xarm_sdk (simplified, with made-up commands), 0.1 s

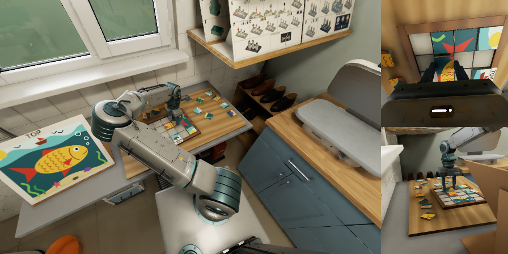R 547 18 887, 0 0 -100, -98 -19 0, 47. Camera -7 124 1538, 57 -21 -79, -35 -94 0
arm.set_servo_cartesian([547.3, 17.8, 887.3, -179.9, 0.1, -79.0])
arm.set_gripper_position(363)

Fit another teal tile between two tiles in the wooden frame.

arm.set_servo_cartesian([547.0, 17.0, 879.2, -179.9, 0.1, -79.0])
arm.set_gripper_position(287)
